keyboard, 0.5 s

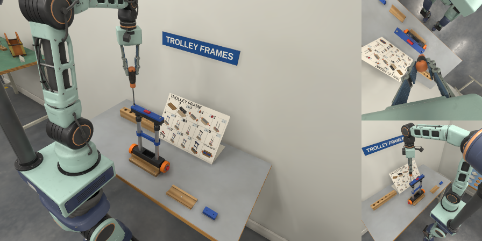R -196 425 937, 0 100 0, -94 0 -35, 31. Base. Camera 974, 3 60 80, 100 -6 0

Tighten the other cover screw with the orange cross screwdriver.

> e20 x9
